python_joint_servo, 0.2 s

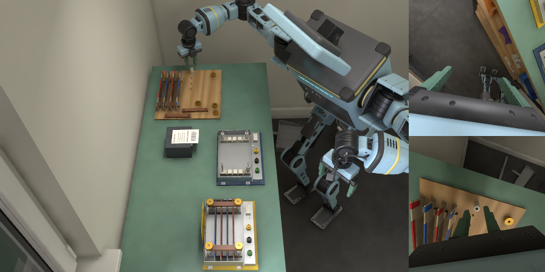R joints 117 108 -89 99 90 -88 94, 299 -657 71, 0 -1 -100, -98 22 0, 31. L joints 141 65 -92 118 106 -101 54, 429 317 201, -1 -1 -100, 0 -100 1, 110. Torso joints 355. Base. Camera 1243 714 1445, -38 -53 -76, -76 64 -7
right.servo_j([2.041, 1.882, -1.546, 1.726, 1.577, -1.528, 1.637])
right.gripper.move(0.031)
left.servo_j([2.465, 1.140, -1.600, 2.052, 1.851, -1.761, 0.938])
left.gripper.move(0.110)
torso.move(0.355)
base.move(0.000, 0.000, 0.000)

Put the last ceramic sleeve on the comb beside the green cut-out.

right.servo_j([2.040, 1.882, -1.548, 1.731, 1.577, -1.525, 1.640])
